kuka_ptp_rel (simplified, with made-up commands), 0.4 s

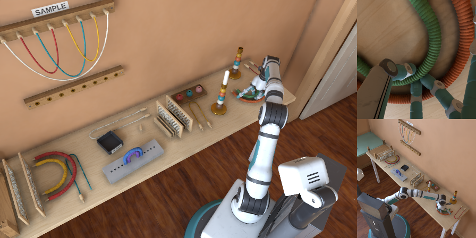R joints 67 37 67 4 72 133, 331 -604 15, 8 -3 -100, -93 35 -9, 13, tips 0 -15 146, 106 -35 135, 8 11 146, -9 11 146, -106 -34 135. Torso joints 361. Base. Camera 71 591 1178, 34 -52 -78, -81 -59 4

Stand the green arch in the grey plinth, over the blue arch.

PTP_REL {A1 -0.03, A2 -1.00, A3 -3.08, A4 -0.19, A5 3.94, A6 0.30}
GRIP(0.0)
SET_index({index_x -4.2, index_y 1.2, index_z 2.5})
SET_ring({ring_x 0.5, ring_y -1.3, ring_z -0.7})
SET_little({little_x 2.2, little_y 0.4, little_z 1.6})
